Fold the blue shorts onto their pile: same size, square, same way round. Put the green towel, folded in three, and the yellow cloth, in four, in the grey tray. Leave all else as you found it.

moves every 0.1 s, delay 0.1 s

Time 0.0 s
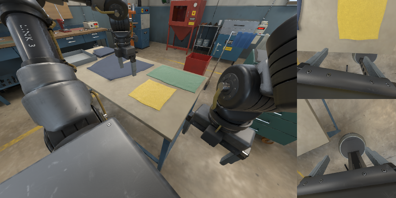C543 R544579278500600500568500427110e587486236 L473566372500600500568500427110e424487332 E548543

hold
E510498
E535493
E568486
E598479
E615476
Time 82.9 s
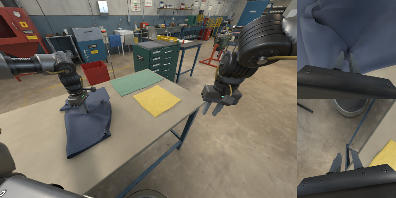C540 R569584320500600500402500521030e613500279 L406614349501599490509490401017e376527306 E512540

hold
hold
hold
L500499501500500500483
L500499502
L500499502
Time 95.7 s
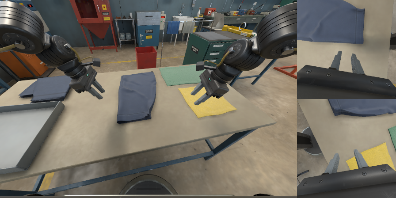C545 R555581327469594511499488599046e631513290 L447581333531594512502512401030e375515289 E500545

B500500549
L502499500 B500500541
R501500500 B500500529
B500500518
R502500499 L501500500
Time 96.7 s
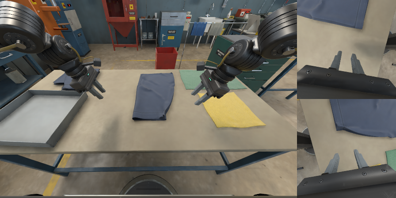C545 R555581327469594511499488599046e632513289 L447581333531594512501512401030e375515290 E500545

hold
hold
R494503499500500500503 L507503498500500500519
R486507499 L515507496
R476511498 L525511494
R470514498 L532514492
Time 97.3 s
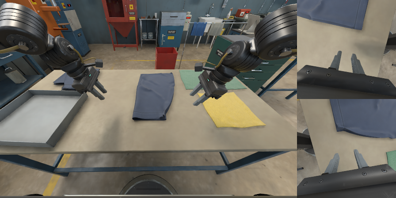C545 R551583327469594511499488599049e628514293 L451583333531594512501512401046e378515293 E500545

R466515498499500500500 L536515491
R466516498 L536516491499499500500
R466516498e472501522 L535516491e527500520
R466516497e470501521 L536516491
R466515497500499500500e469502521 L536515491
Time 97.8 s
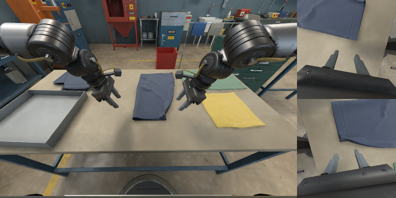C545 R535591326469595510499489599049e614514304 L468591328530595511502511401049e391516303 E500545

R466515497e468505521 L536515490
R466516498e468506520 L536516491
R469517498499500501500e469508517 L533517492
R478524498 L524523494
R489530499 L511530496
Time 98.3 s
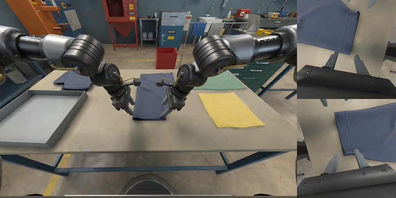C545 R519599324469595509498490599049e599518314 L486599324530595511502511401049e406519313 E500545

R497529499500500500500 L503530499499500500500
R499523500 L500523500
R500513500 L500512500
hold
hold
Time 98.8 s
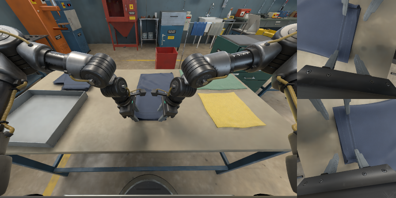C545 R517610324469595509498490599049e597525317 L488610324530595510502510401049e408526316 E500545

hold
hold
R500501500 L500502501
R499503500 L500504501
R498506501 L500507501
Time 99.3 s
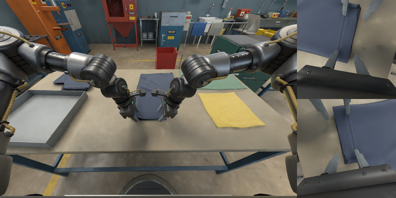C545 R517611324469595509498490599049e597525318 L488611324530595510502510401049e408527316 E500545

R498508501 L501508501
R498510502 L501509501
R498509501 L501509501
R498508501 L500508501
R498505501 L500506501
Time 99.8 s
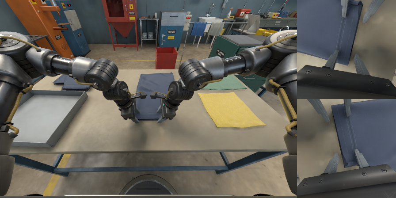C545 R516615325469595509498490599049e595529319 L488615324530595510502510401049e409530317 E500545

hold
hold
R499503502500500500485 L500503502500500500485
R499503503501500500500 L500503503
R499503504 L500502504501500500500
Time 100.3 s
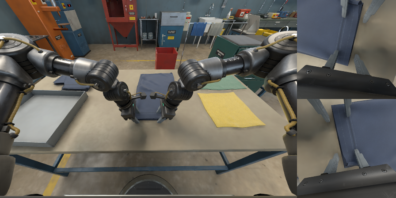C545 R516615326469595509498490599044e595529320 L488615325530595511502511401040e409530318 E500545

R499503505 L500502504
R499502504501500500497 L500502503501500500500
R500502503501500500490 L500502503
R500502502
R500503500500500500509
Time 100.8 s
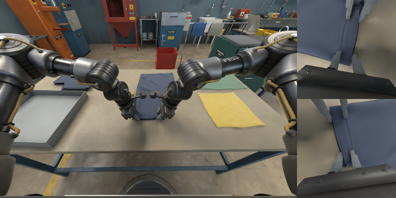C545 R515615327469594511498488599025e595529319 L488615326530594512502512401034e409530318 E500545

hold
hold
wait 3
R500502501500500500490 L500502502500500500490
R500502503501500500490 L500502503501500500490
R500502504501500500490 L500502503501500500490
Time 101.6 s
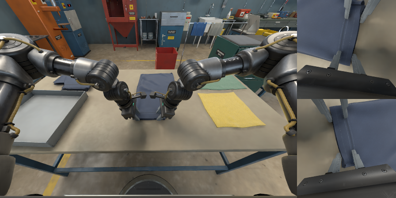C545 R515615327469594512498487599029e595529320 L488615327531594513502513401032e409530318 E500545

R500502503501500500494 L499502503501500500493
R501502503502500500500 L499502503501500500500
R501502503 L499502503501500500500
hold
hold
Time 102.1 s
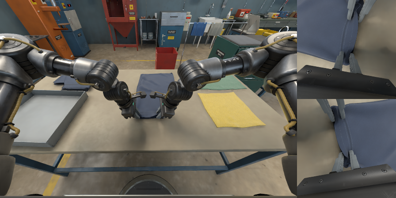C545 R515615329468594514498484599019e595529320 L488615328531594515502515401019e408530318 E500545

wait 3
R501502502500500499490 L500502502501500500491
R501502503501500499490 L500502503501500500491
R500502504501500500490 L500502504501500501491
R500502504501500500491 L499502504501500501494
R501503503500500500494 L499502503501500500494
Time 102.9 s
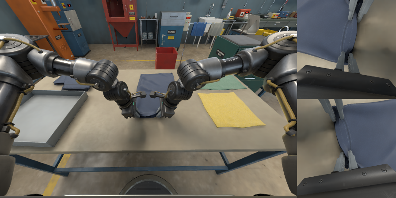C545 R515615330468594516498483598012e595529320 L488615329531594517502517401010e409530318 E500545

R501503501500500499494 L499503501500500500500
R501503501500500499495e498498500
R501503501500500499495e498497500
R501503501499500500495
hold
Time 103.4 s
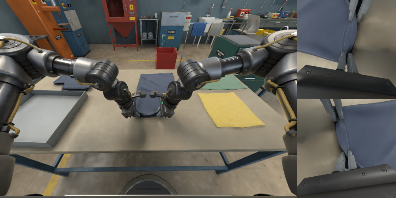C545 R515615330469593517498482598010e594528320 L488614329531593518502518402008e408530318 E500545

hold
hold
hold
R501499499500500499500 L500499499e502494499
R501495497501500499500 L500494497501500501500
R501488494502500500500 L500488494502500500500
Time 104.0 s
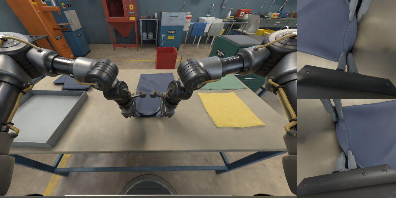C545 R515614330469594516498482598009e595528319 L488614329531594518502518402006e409529317 E500545

R501483490503500500500 L500483491503500500500
R501480487 L499481487
R500482484502500500500 L500481485502500500500
R500483484 L500483484502500500500
R500484483501500500500 L500484484
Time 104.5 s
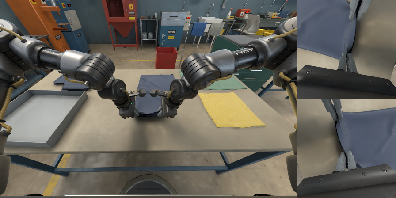C545 R515605323468593521498478597008e594520316 L488605323531593522502522403005e409520315 E500545

R501483483502500500500 L500484483501500501500
R500483483 L500484483501500501500
R500484483502500500500 L500484483502500500500
R500484484e494478490 L500484484
R500487487e495482491 L500487487501500500500
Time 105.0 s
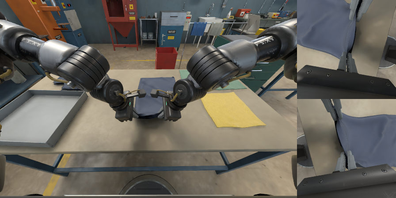C545 R515597315468592524498475597008e593510312 L488597314531592524502525403005e411512311 E500545

R500490490 L500490490
R501495494500500500500
hold
L500500500
hold
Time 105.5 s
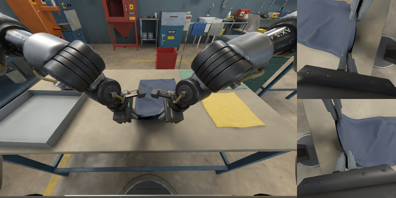C545 R516594312468592524498475597008e592507311 L488594312530592525502525403005e412509310 E500545

hold
hold
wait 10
L500500500501500500500
hold
hold
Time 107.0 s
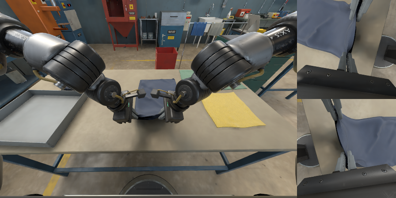C545 R516595312468592524498475597008e592507311 L488594312531592525502526403005e412509310 E500545

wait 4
R500495496499500500500 L500495496499500500500
R500490492498500500500 L500490492497500500500
R500484487496500499500 L500484486495500500500
R500480483494500499500 L500481483494500500500
R500478482493500500500 L500479482494500500500e494481486
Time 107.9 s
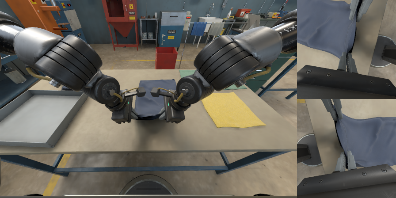C545 R516590309469593520498478598008e593503307 L488590308531593521502521402005e410505307 E500545

R500478481493500500500 L500478482493500501500e494482485
R500478482493500500500 L500478482493500501500e493485486
R500478482493500500500 L500478482493500500500e492488488
R500476485493500500500 L500476485494500499500e491489488
R500475489493500500500 L500474489494500500500e490490488
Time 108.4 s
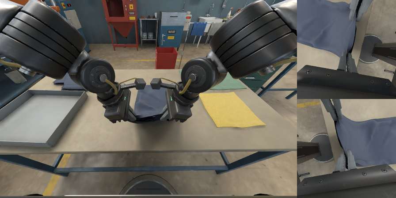C545 R516579300469595509498490599008e598496301 L488579299531595510502510401005e407497300 E500545

R500474491493500500500 L500474491493500500500e491491488
R500473491494500500500 L501473491493500500500e492491488
R501473491494500500500 L500474491493500500500
R500475491494500500500 L500475491494500500500
R500478493494500500500 L500478493495500500500
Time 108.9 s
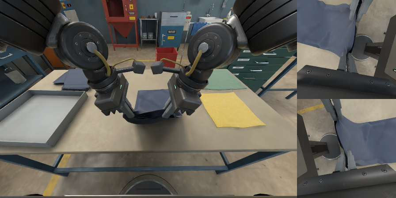C545 R516567296469595500498499600008e601493297 L488567295531595501502500400005e403494295 E500545

R500485495496500500500 L500484495496500500500
R500491497 L500492497
R500497499499500500500 L500497499
R500499499
hold
